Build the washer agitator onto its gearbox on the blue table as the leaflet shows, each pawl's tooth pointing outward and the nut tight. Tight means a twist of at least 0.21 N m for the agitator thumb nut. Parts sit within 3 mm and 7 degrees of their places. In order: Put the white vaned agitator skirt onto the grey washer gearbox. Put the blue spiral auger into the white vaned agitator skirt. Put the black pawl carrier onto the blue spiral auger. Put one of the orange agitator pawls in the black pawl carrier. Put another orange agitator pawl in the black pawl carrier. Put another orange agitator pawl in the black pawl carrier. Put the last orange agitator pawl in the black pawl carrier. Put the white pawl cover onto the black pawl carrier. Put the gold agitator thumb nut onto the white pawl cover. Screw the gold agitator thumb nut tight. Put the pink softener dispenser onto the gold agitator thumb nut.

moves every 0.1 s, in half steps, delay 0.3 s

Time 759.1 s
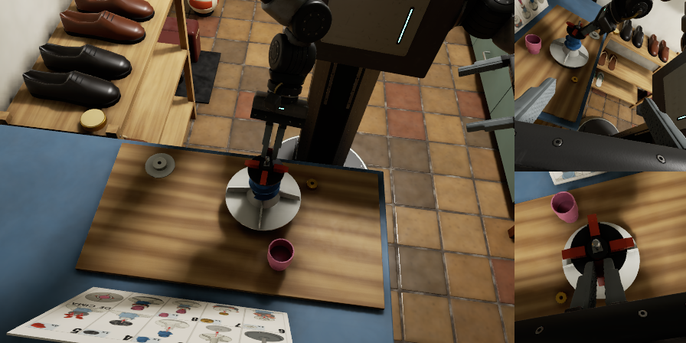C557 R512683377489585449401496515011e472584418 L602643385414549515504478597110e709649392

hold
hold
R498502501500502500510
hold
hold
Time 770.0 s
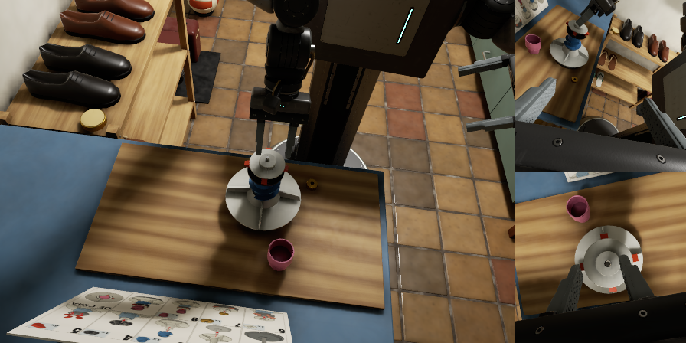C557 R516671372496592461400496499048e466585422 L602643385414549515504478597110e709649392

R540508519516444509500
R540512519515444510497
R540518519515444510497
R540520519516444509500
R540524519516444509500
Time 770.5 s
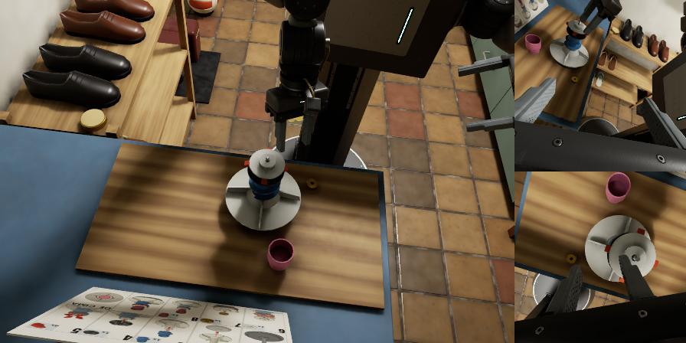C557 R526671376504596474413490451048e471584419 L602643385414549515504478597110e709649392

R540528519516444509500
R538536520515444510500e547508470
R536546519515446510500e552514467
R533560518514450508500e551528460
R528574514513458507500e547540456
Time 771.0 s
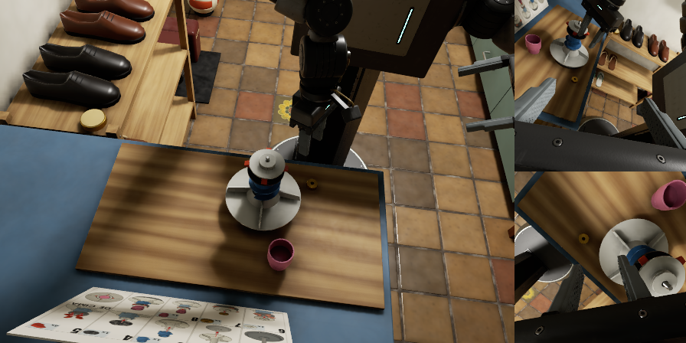C557 R536678381504599490448494415045e480587412 L602643385414549515504478597110e709649392

R518594508509472504500e538556454
R510610506504484503500
R504612503501492502500
R501602502
R500580500
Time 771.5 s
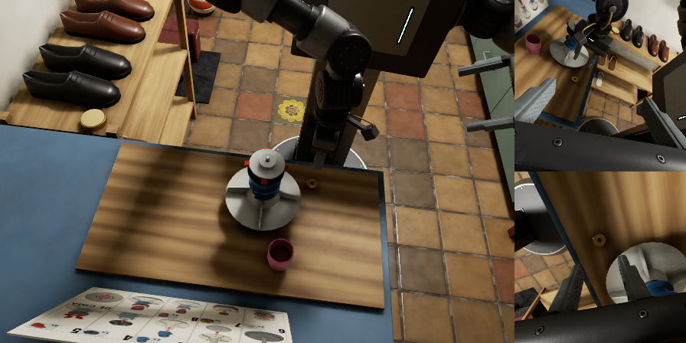C557 R543699384500600500478500403045e491598401 L603643385414549515504478597110e709649392

R498554501
R500526500
hold
hold
hold
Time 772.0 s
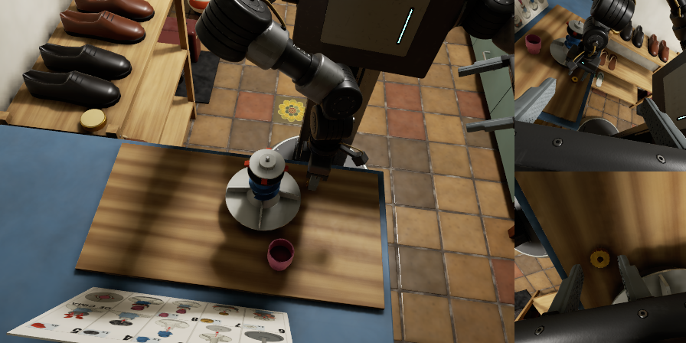C557 R543717384500600500479500402045e493611395 L602643385414549515504478597110e709649392

R498512501
R498526501
R500534500
R500532500
R500520500
hold
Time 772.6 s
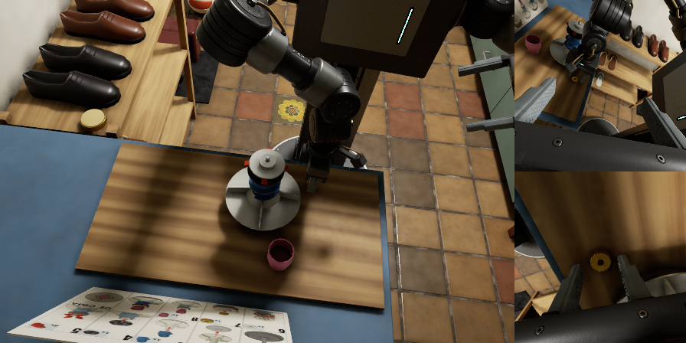C557 R542720384500600500479500402045e494615393 L602643385414549515504478597110e709649392

hold
R500498500499500498460
R500500500499500498460
R500500500500500500460
R500500500500500500472
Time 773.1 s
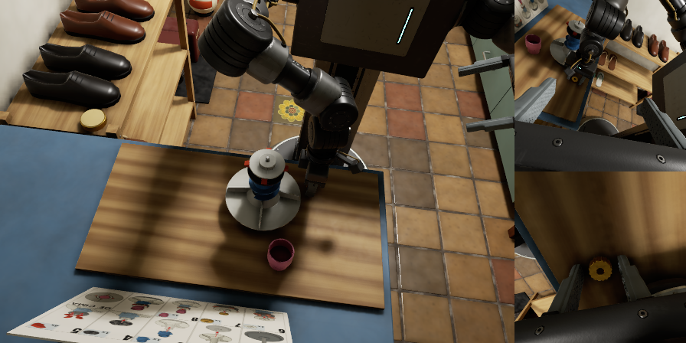C557 R543724384500600500479500402045e494618392 L602643385414549515504478597110e709649392

hold
hold
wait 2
R500484500
R498466501e500468509
R498442501
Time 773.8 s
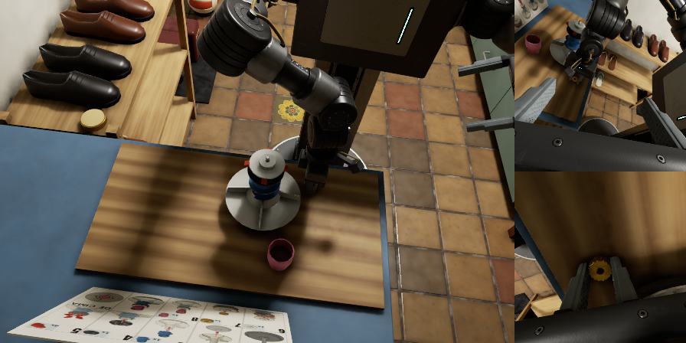C557 R543724384500600500479500402027e493618393 L602643385414549515504478597110e709649392

R498426501
R494414497500496500500
R485414494501492502500
R477414492503486501500
R471414489502482499500
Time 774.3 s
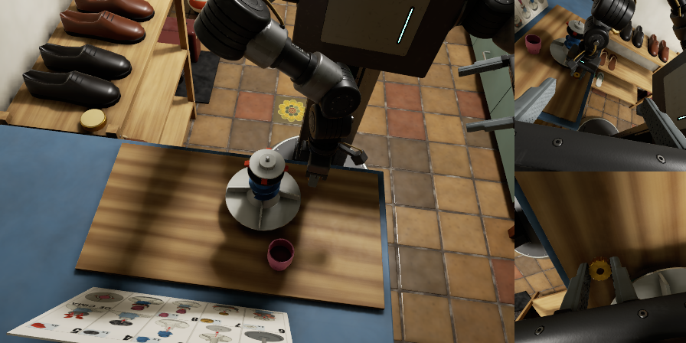C557 R542711384500600499479500402027e491606397 L602643385414549515504478597110e709649392

R458412482500476500500e467436548
R449412478500470500500e467438552
R441412475500464500500
R435416474500462500500
R430424472501460502500
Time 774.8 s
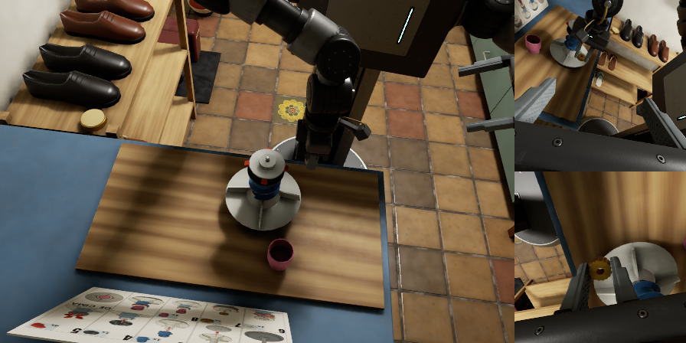C557 R535689381500600500495500400027e484590408 L602643385414549515504478597110e709649392

R426436470501462502500
R431462470500466500500
R441492475500474500500
R462516484501486502500
R483526494499494503500
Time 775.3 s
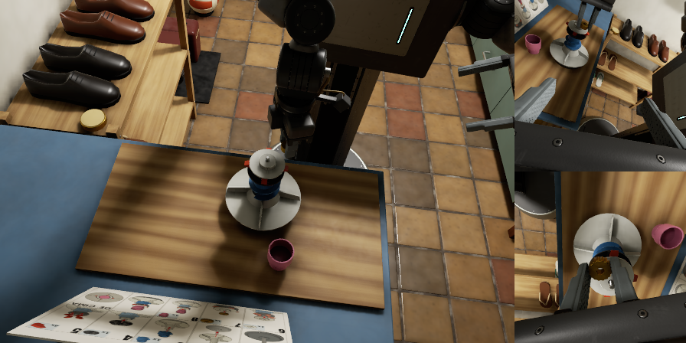C557 R518670374501600500528500404027e475581419 L602643385414549515504478597110e709649392

R499520498
hold
hold
hold
hold
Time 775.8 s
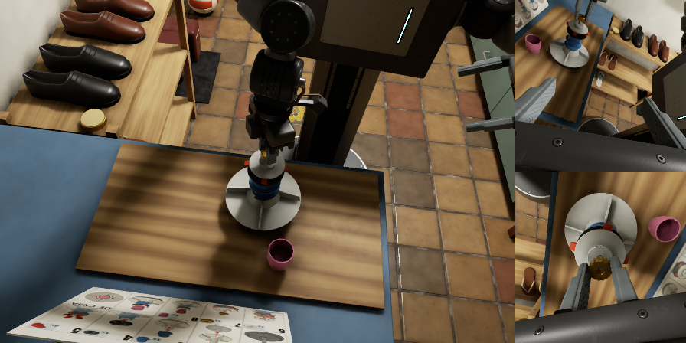C557 R511673371500600500537500407027e474583418 L602643385414549515504478597110e709649392

R500502500
R500506500
R500508500
R500510500
R500512500
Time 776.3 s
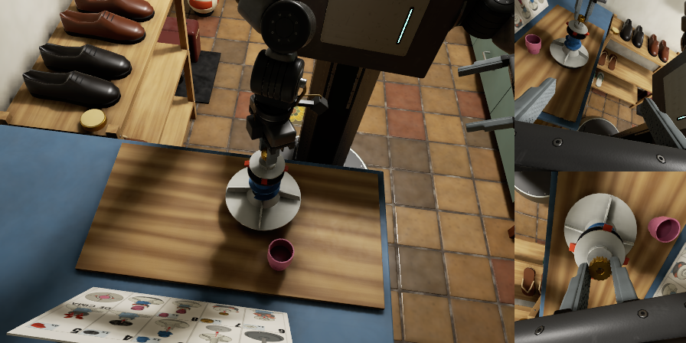C557 R511674371500600500537500407027e474583418 L602643385414549515504478597110e709649392

R501512502
R499508503
R500502500
hold
hold
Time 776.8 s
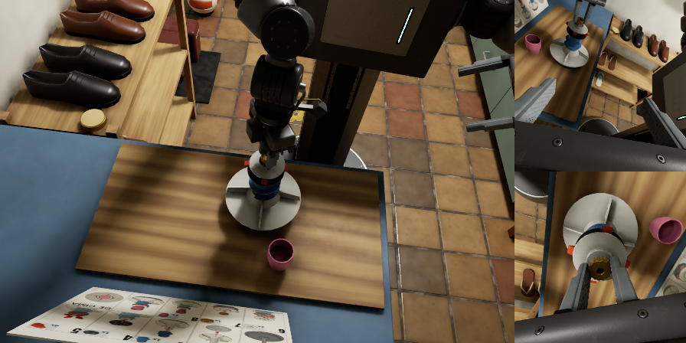C557 R511676371499600500536500407027e473585417 L602643385414549515504478597110e709649392

R500502500499546498500e497504499
R500502500500590500500
R500502500500614500500
R500502500500618500500
R500502500499618498500
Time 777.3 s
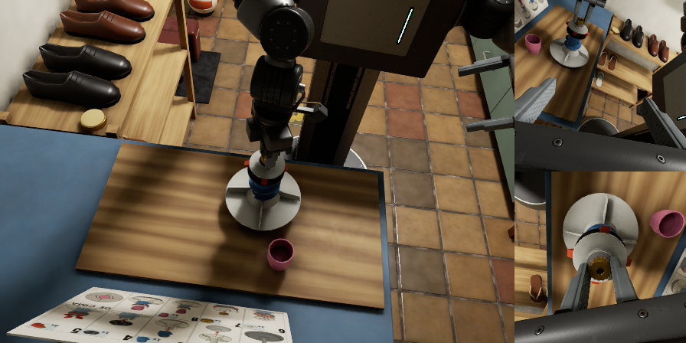C557 R511676371500600500509500400027e473585417 L602643385414549515504478597110e709649392

R500502500500618500500e490514494
R500502500500618500500
R500502500500618500500
R500502500500618500500
R500502500500618500500e502500499
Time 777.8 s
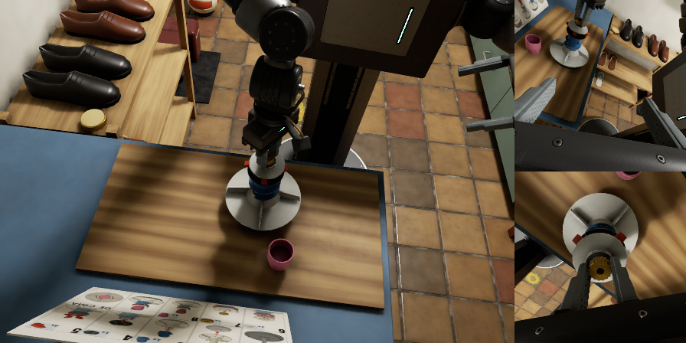C557 R511676371500600500419500441027e470590415 L602643385414549515504478597110e709649392

R500502500500616500500
R500502500500616500500e501502497
R500502500500616500500e502500499
R500502500500616500500e505494502
R500502500501618502500
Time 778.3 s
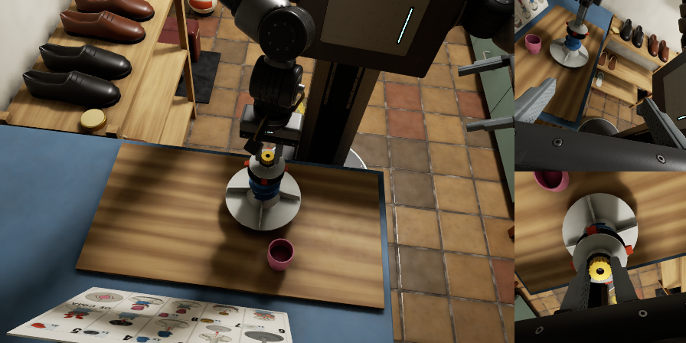C557 R511676371500600500408500539027e469591414 L603643385414549515504478597110e709649392

R500502500501618502500e502500499
R500502500500618500500e503498501
R500502500500616500500
R498502501500616500500e498506496
R498502501500618500500e501496502
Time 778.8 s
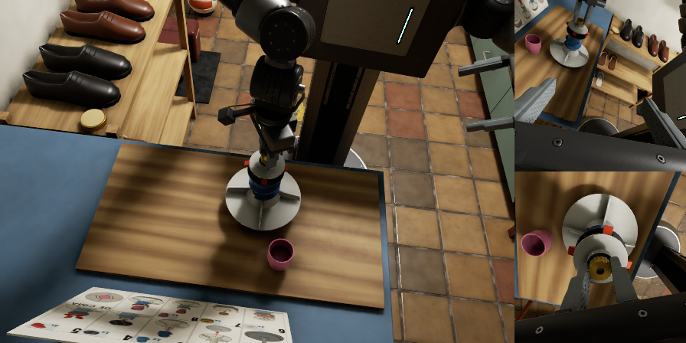C557 R511677371500600500485500599027e469591415 L602643385414549515504478597110e709649392

R498502501500618500500
R500502500500616500500e496508497
R500502500500618500500e502498499
R500502500500610500500e503494501
R500502500500572500500
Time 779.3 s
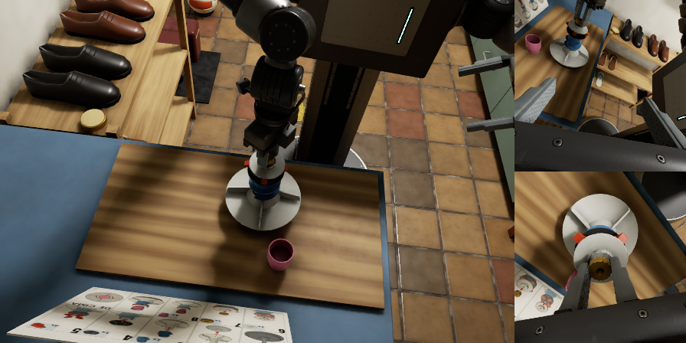C557 R511677371500600500576500565027e469592414 L603643385414549515504478597110e709649392

hold
hold
hold
R500500500500500500500
hold
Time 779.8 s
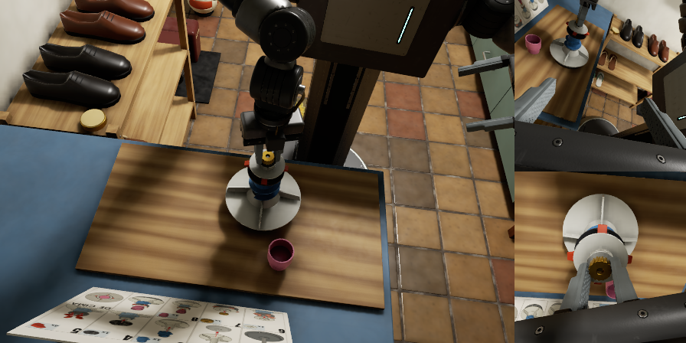C557 R511677371500600500599500517027e469591414 L602643385414549515504478597110e709649392

hold
hold
R500500500500500500510
R500500500500500500509
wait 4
R500500500500482500500
R500500500500438500500
R498502501500400500500e506486506
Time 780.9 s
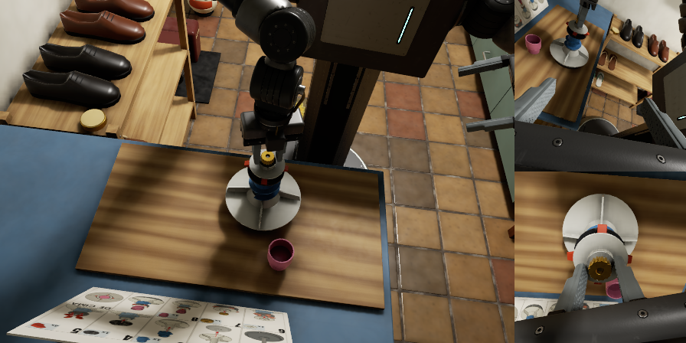C557 R511677371500600500599500517036e469591414 L602643385414549515504478597110e709649392

R499502503500384500500
R501500502500380500500
R500498500500380500500e511482508
R500498500500380500500
R500500500500382500500
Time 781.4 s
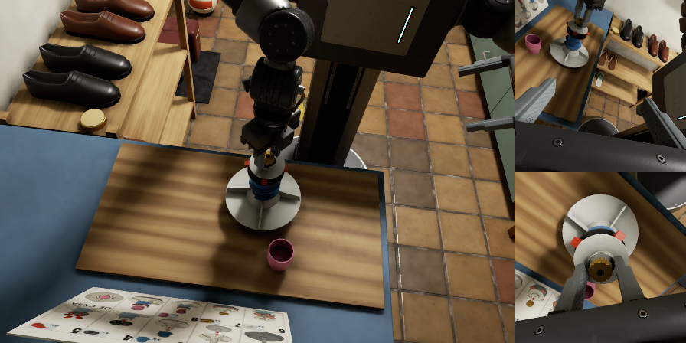C557 R511677371500600500557500582036e471588415 L602643385414549515504478597110e709649392

R500500500500382500500e514482508
R500500500500382500500
R500498500500380500500
R501500502500380500500e501498502
R498500501500378500500
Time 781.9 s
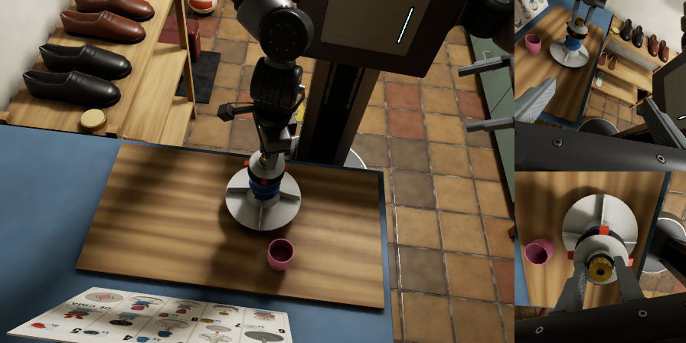C557 R511677371500600500458500591036e474584417 L602643385414549515504478597110e709649392

R500500500502380499500e497502499
R500500500500380500500
R500500500500382500500
R500500500500382500500e496504500
R500498500500382500500
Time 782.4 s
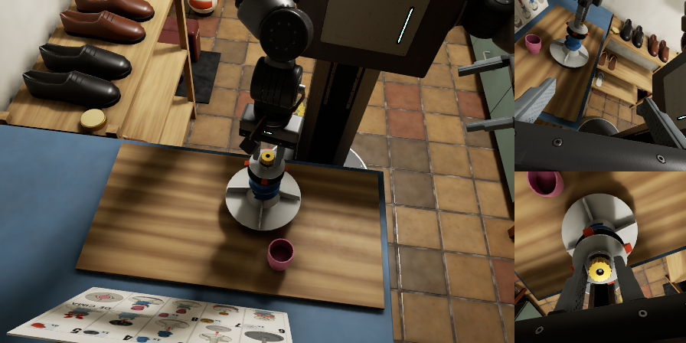C557 R511677371500600500400500508036e474583417 L602643385414549515504478597110e709649392

R498500501500380500500
R498500501500380500500e497500499
R501500502502380499500
R500500500502382499500
R500500500500382500500e497502499
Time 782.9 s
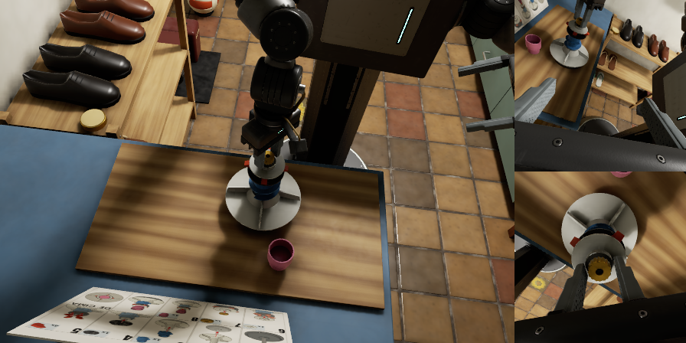C557 R511677371499600500443500418036e475583418 L602643385414549515504478597110e709649392

R500498500500380500500
R500500500500380500500
R500500500500380500500
R500500500500400500500
R500500500500440500500
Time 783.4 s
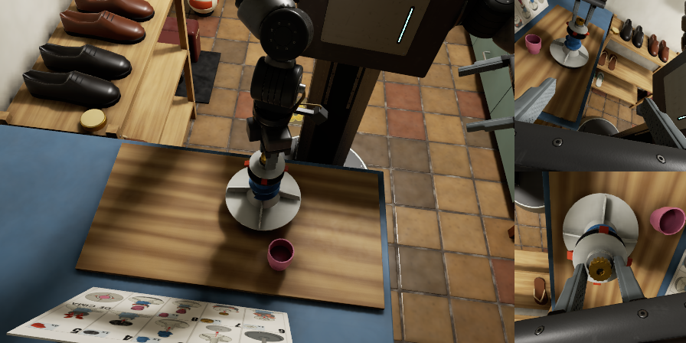C557 R511677371500600500543500410036e475582418 L602643385414549515504478597110e709649392

hold
hold
R500500500502500499464
hold
R500500500500500500500
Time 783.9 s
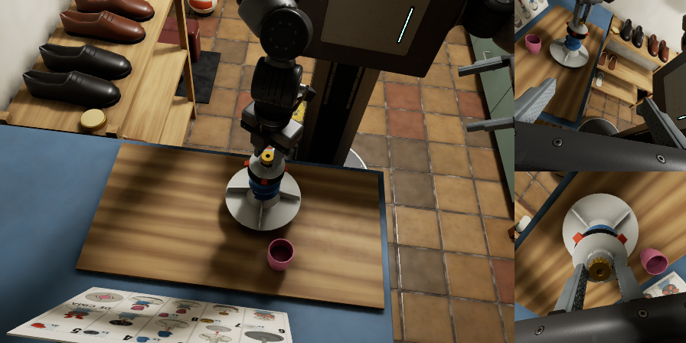C557 R511677371500600500579500439036e476581418 L602643385414549515504478597110e709649392

hold
hold
hold
R500500500500518500500
R500500500500560500500
R500500500500600500500e489510497
